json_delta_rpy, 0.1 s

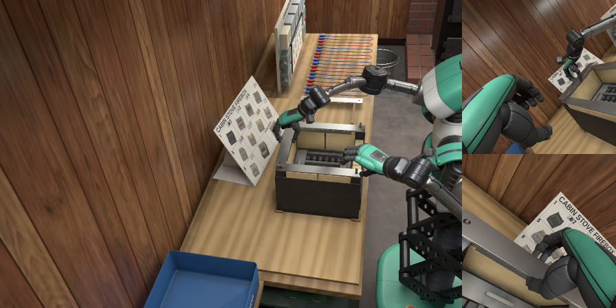R 626 65 251, 8 -1 -100, 100 1 8, 32, tips 16 22 124, 24 70 126, 6 70 125, -10 43 56, -22 42 51. L 360 361 407, 47 -33 -82, -68 46 -57, 42, tips 15 -18 125, 22 -75 126, 4 -75 125, -13 -76 122, -28 -77 109. Base. Camera 347 1456 1360, 27 -73 -63, -96 -26 -11

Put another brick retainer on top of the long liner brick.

{"right": {"position": {"x": 0.0, "y": 0.2, "z": -3.6}, "grip": 0.18}}
